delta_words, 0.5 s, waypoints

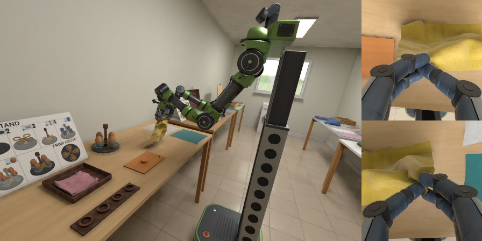R -67 353 1354, -21 97 9, 41 0 91, 0, tips 0 -5 145, 12 5 148, -12 6 146. L -123 332 1195, -20 98 9, 40 0 91, 0, tips 0 4 144, 12 1 146, -12 -4 146. Base. Camera 1381, 3 26 97, 99 -11 0

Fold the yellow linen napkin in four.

R right 34 down 18 near 13 tipright 1t500525486i500478488m500481491 L right 30 down 21 near 12 tipright 1 open 1t500479488i500516491m500518491 B500500500
